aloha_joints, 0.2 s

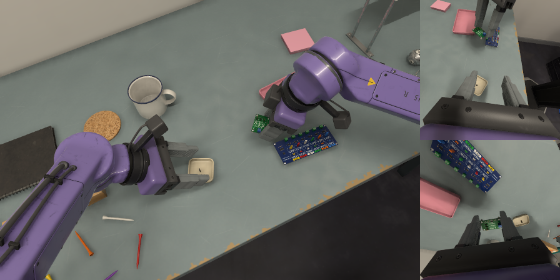R joints 58 58 130 106 41 105 149, 545 -254 897, 26 17 -95, -62 79 -3, 44. L joints 119 3 35 70 36 -63 97, 552 -70 918, -18 -71 -69, -97 25 -1, 55. Torso joints 674. Camera 322 0 1448, 43 -21 -88, -56 -82 -8
[2.070, 0.049, 0.609, 1.216, 0.631, -1.107, 1.696, 0.59, 1.004, 1.013, 2.268, 1.857, 0.722, 1.839, 2.597, 0.47, 0.674]

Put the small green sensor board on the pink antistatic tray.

[2.135, 0.084, 0.613, 1.290, 0.635, -1.121, 1.714, 0.86, 1.022, 1.040, 2.258, 1.688, 0.721, 1.835, 2.602, 0.36, 0.674]
